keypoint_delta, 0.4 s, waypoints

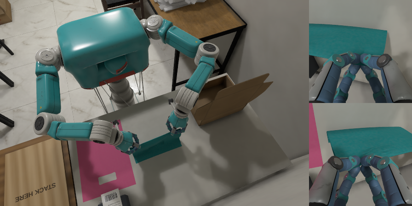R -106 794 226, 45 89 2, 84 -42 -35, 6, tips 0 -10 123, 9 0 122, 0 9 123, -10 0 123. L 61 796 293, -18 95 -24, 39 30 87, 4, tips 0 8 123, 8 0 122, 0 -9 123, -9 0 122. Base. Camera 944, -3 88 48, 100 3 0

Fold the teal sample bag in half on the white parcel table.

R469540571520489464511489470t500501500i500500500m500500500r501500500 L469537574513491457516489468t500498499i497500499m500504498r503500499 B500500500
